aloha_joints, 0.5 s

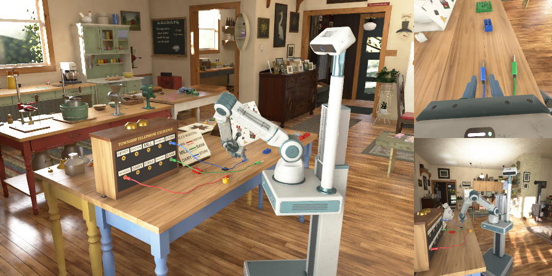R joints 8 53 -49 121 139 -19 126, 238 -445 42, -48 -60 -65, -78 62 1, 28. Torso joints 486. Base. Camera 516 1579 746, -3 -96 -27, -100 3 -1
[0.138, 0.931, -0.859, 2.117, 2.426, -0.326, 2.196, 0.26, 0.486, 0.000, 0.000, 0.000]

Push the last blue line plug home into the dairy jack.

[0.213, 0.989, -0.847, 2.075, 2.426, -0.290, 2.199, 0.26, 0.486, 0.000, 0.000, 0.000]
